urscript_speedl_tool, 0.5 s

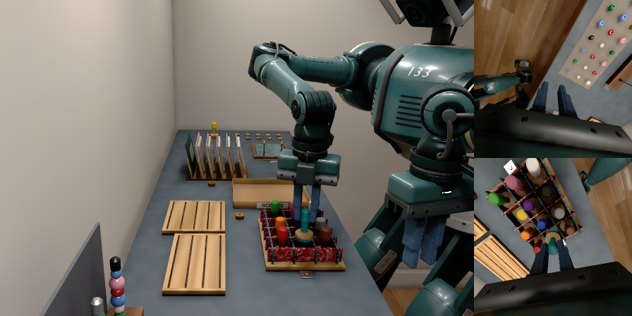R 141 362 747, 1 100 0, 95 -1 -31, 19. L 263 314 522, -1 100 0, -95 -1 -31, 20. Base. Camera 466, 1 32 95, 100 -2 0

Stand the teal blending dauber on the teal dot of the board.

speedl(in_tool([-0.001, 0.000, 0.050, 0.00, 0.03, 0.00]), a=5) # right
rq_move(226) # right
speedl(in_tool([0.000, 0.000, 0.000, 0.00, 0.00, 0.00]), a=5) # left
rq_move(208) # left
set_base([0.000, 0.000, 0.000])
